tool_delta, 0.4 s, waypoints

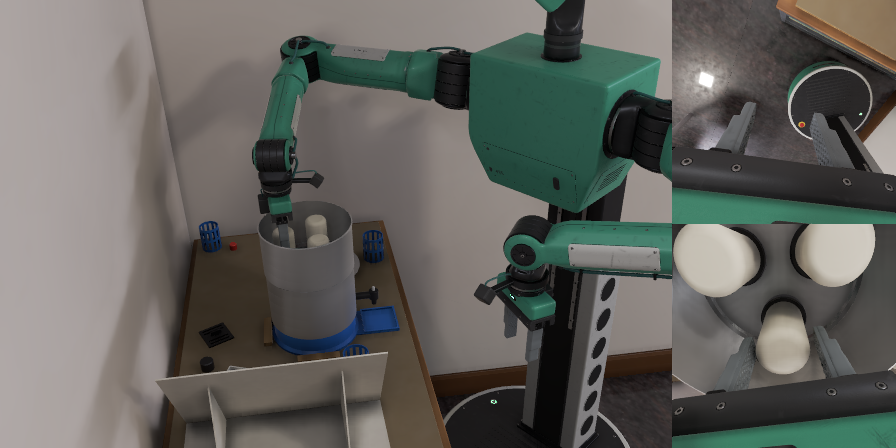R -177 855 1402, 0 100 1, 18 1 -98, 60. L 273 842 981, 0 100 0, -33 0 94, 58. Base. Camera 1150, -3 51 86, 100 6 0

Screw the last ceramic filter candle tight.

R501499500500499392500 L500500500 B500500500
